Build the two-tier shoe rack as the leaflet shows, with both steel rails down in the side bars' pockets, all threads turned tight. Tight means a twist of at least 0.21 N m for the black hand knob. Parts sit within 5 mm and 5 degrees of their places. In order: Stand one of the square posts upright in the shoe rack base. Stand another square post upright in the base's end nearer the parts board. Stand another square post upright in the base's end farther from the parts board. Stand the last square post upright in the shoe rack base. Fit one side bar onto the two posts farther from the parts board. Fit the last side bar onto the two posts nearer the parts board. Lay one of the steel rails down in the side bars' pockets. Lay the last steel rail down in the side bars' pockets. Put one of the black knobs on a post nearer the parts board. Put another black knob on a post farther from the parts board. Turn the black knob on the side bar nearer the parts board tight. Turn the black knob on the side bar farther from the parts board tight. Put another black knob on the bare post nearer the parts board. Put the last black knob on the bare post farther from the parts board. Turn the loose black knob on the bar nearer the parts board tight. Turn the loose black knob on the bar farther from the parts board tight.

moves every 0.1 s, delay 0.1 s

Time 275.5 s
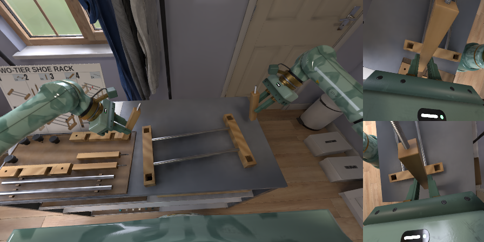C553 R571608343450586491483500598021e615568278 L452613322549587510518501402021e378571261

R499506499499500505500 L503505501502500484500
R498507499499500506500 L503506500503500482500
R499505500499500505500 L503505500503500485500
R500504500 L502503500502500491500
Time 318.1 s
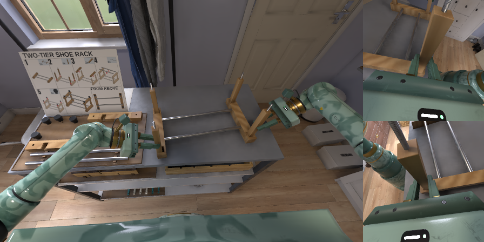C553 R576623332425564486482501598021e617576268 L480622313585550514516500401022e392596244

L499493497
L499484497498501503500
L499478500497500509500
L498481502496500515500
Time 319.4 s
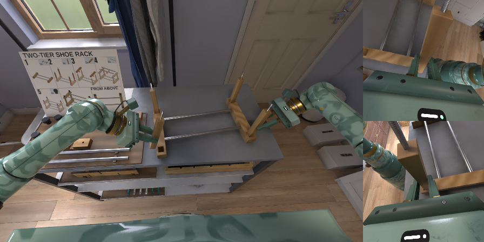C553 R576623332425565486482501598021e617576268 L478613313569571510517498401021e388587257

L503515501504500483500
L502514501504499486500
L502514500502500491500
L501512500501500496500
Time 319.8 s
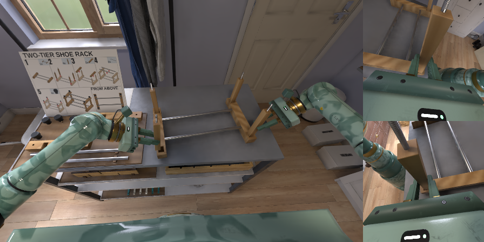C553 R576623332425565486482501598021e617576268 L480619314583554513516498401021e391594248

L500511500
L500509500
L500506499
hold
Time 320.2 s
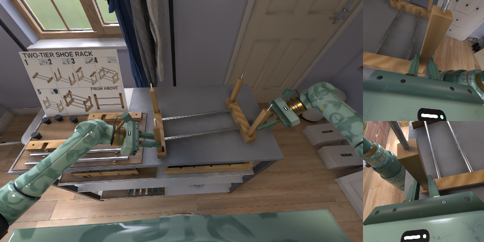C553 R576623332425565486482501598021e617576269 L480623314585552513516499401022e392595247

L499505499499500501500
hold
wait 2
L500504499
L499503500
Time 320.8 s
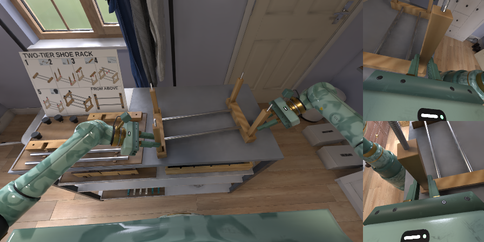C553 R576623332425565486482501598021e617576269 L480623314585551514516499401021e392595247

hold
L500503499
L500503498
L499502497
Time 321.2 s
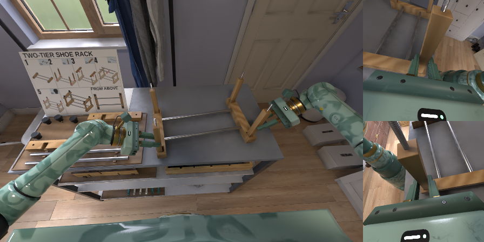C553 R576623332425565486482501598021e617576269 L480623314585552513516499401021e392595247

L498502498
L498503499
hold
L498502500
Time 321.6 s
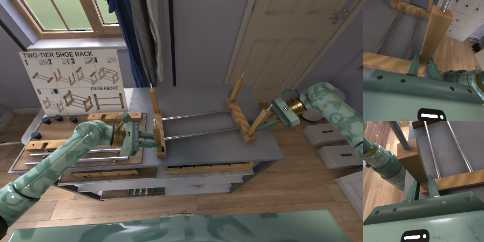C553 R576623332425564486482501598021e617576269 L480623314585551513516499401021e391595247

L498503501
hold
L499503501
L500503501
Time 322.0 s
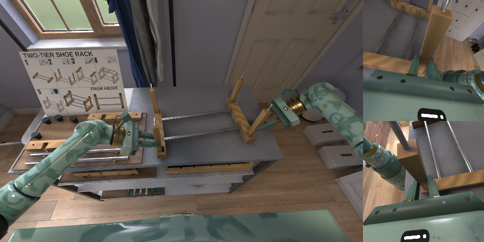C553 R576623332425564486482501598021e617576269 L480623314585551513516498401021e392595247

hold
L501503501
L501502500
L502502499
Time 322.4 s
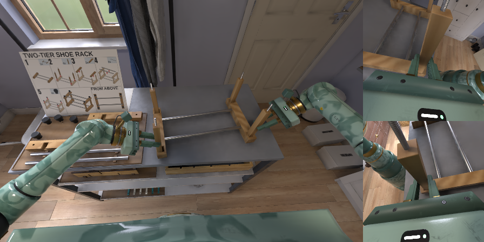C553 R576623332425565486482501598021e617576269 L480623314584552513516498401021e392595248

L501502498
hold
L501502497
L500502496
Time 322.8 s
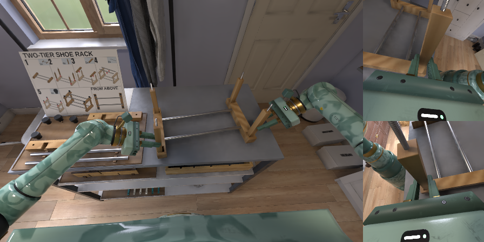C553 R576623332425565486482501598021e617576269 L480623314584552514517499401021e392595247

L499502496
hold
L498503498
L497503499
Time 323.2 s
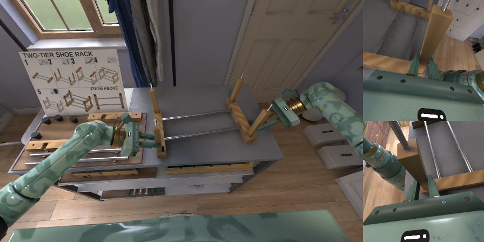C553 R576623332425564486482501598021e617576269 L480623313585552514517499401021e391595246

L496502499
L496503500
L497503501
L497503502
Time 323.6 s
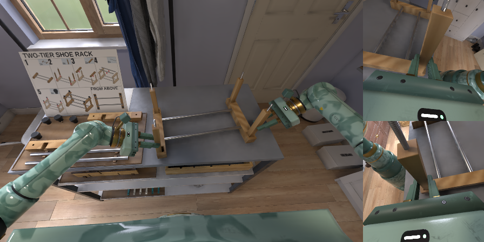C553 R576623332425564486482501598021e617576269 L479623313585551513516498401021e391595247

L497503502
L498503503
L499503503
hold
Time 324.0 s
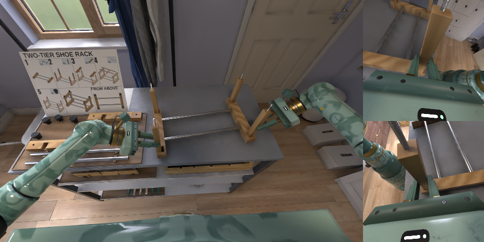C553 R576623332425565486482501598021e617576269 L479623314585551513516498401021e391594247

L500502502
L501502502
L502503501
L503502500
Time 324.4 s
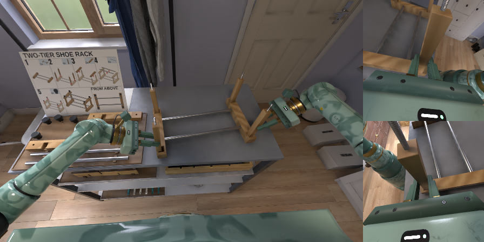C553 R576623332425565486482501598021e617576269 L479623315584552513516498401021e392594248

L503502499
L503502499
L503502498
L503502498
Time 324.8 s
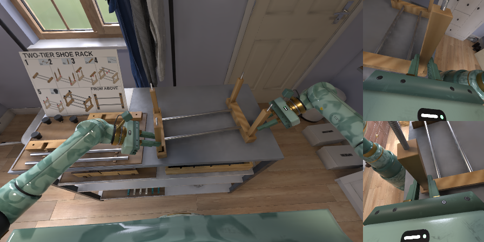C553 R576623332425565486482501598021e617576269 L480623315584552513517499401022e392595248

L501502498
hold
L499502499
hold
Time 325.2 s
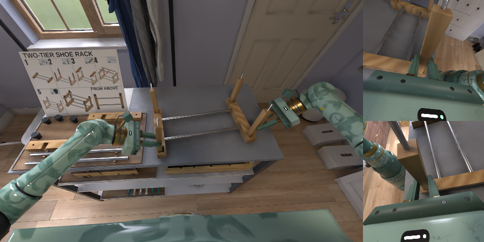C553 R576623332425565486482501598021e617576269 L480623315584552513516499401021e392595248

L499503499
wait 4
L500503498
L500503497
L500503496
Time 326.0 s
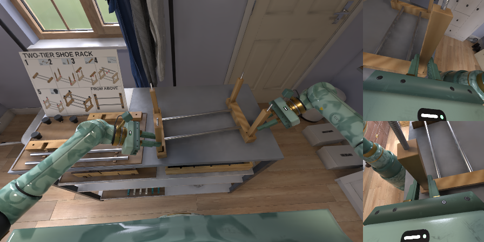C553 R576623332425565486482501598021e617576269 L480623315584552514517499401021e392595247

L500503496
L500502495
L500503495
hold
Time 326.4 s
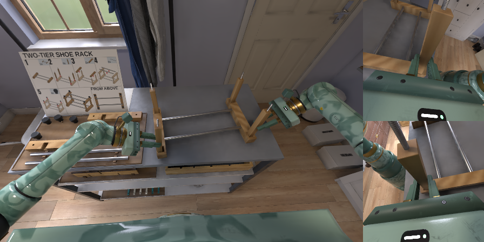C553 R576623332425565486482501598021e617576268 L480623314584552514517499401021e392595247

L499503497
L499502497
L498502497
L498503497
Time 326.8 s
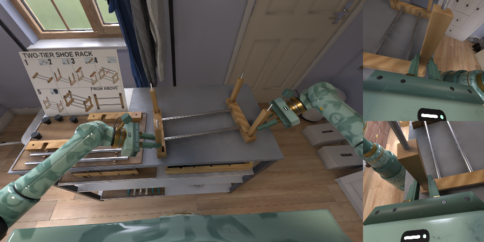C553 R576623332425564486482501598021e617576268 L480623313585551514517499401022e391595246

L497503497
hold
L496502498
hold
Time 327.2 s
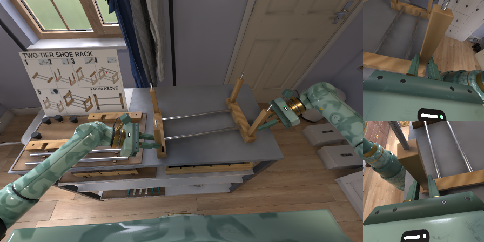C553 R576623332425564486482501598021e617576268 L480623313585551514517499401022e391595246

L497503498
L497503499
L497503500
hold
